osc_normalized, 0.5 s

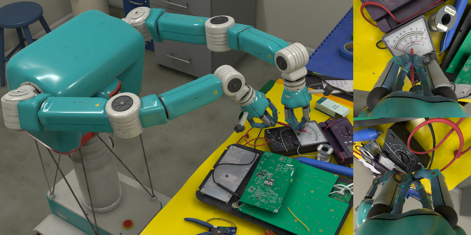R 647 153 69, 44 41 -80, -69 72 0, 2, tips 0 -5 123, 14 0 119, 0 10 123, -6 0 124. L 718 190 62, 23 -5 -97, 88 -41 23, 3, tips 0 7 124, 7 0 124, 0 -9 124, -10 0 124. Camera 1093 -871 1010, -47 61 -64, 82 57 -6

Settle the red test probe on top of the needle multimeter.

[0.000, 0.000, 0.000, 0.000, 0.000, 0.000, 1.00, 0.000, 0.000, 0.000, 0.000, 0.000, 0.000, 0.000, 0.000, 0.000, 0.000, 0.000, 0.000, 0.000, 0.000, 0.000, 0.000, 0.000, 0.000, 1.00, 0.000, -0.006, -0.003, -0.007, 0.000, -0.004, 0.000, 0.000, 0.000, 0.006, 0.000, -0.003]
